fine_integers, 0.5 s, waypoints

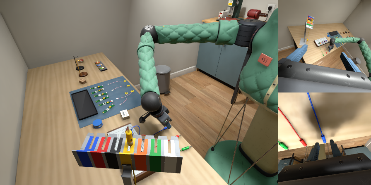R 626 -80 816, -42 -9 -90, 22 -98 0, 36. L 490 374 1367, 63 -56 -54, -54 -81 22, 110. Camera 905 470 1453, -21 -79 -58, -95 30 -6
62559,-7988,81607,29985,3324,-6868,3553,49042,37420,136738,23469,-5540,11595,11000

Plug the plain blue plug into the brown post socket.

62594,-7939,79465,29929,3410,-6903,2841,49040,37431,136734,23465,-5541,11614,11000
